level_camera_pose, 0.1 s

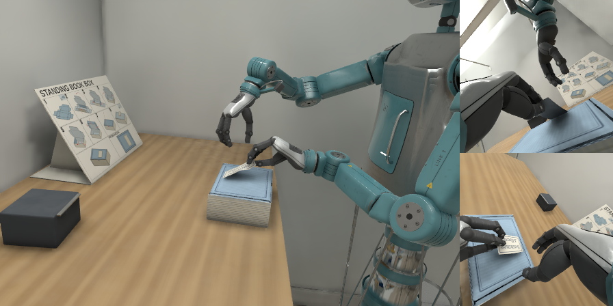R 47 280 954, 16 98 -8, -88 10 -47, 47, tips 15 16 124, 21 78 126, 4 78 125. L 89 314 881, -84 53 11, 53 84 9, 0, tips 15 -40 124, 21 -50 125, 4 -53 125. Base. Camera 439, 3 32 95, 100 -8 0
R512570488516598492412510453047t500500500i500500500m500500500 L522578470416553511553584509000t500500500i500500500m500500500 B500500500

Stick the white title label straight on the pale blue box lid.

R512570488515599493413510453047 L524581470416553511554584508000t502494498i500506497m500502499
